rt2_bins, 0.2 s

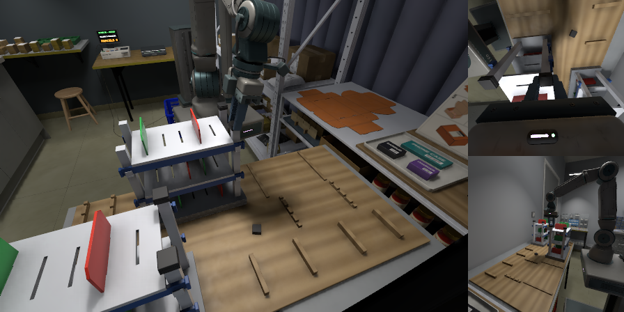R 446 -62 1139, -3 -22 -98, 99 -12 0, 26. Base. Camera 881 -272 1420, -70 33 -63, 44 90 -1

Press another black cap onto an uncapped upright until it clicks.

0 129 129 128 128 128 128 255 128 128 128
